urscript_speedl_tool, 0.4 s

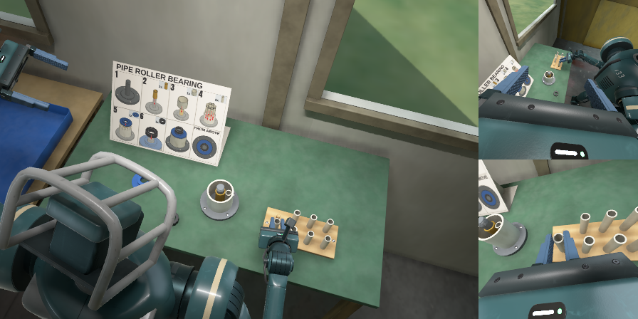R 200 1154 538, 10 56 82, 99 0 -12, 20. L -375 699 650, 91 40 -9, -13 8 -99, 110. Base. Camera 1262, 6 83 55, 100 -7 0

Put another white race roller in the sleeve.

speedl(in_tool([0.117, -0.169, 0.000, 0.53, 0.00, -0.36]), a=5) # right
rq_move(222) # right
speedl(in_tool([0.000, 0.000, 0.000, 0.00, 0.00, 0.00]), a=5) # left
rq_move(0) # left
set_base([0.000, 0.000, 0.000])
